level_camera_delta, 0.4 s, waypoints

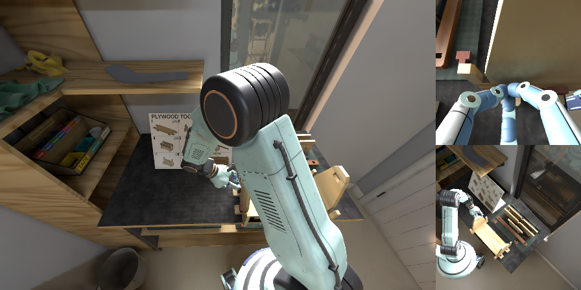R 82 606 341, 67 74 2, -34 34 -88, 0, tips 0 -7 147, 9 2 147, -5 4 147. Base. Camera 696, 0 72 70, 100 0 0

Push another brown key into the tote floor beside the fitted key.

R502531499500500501540t500532477i465482468m535479466 B500500500
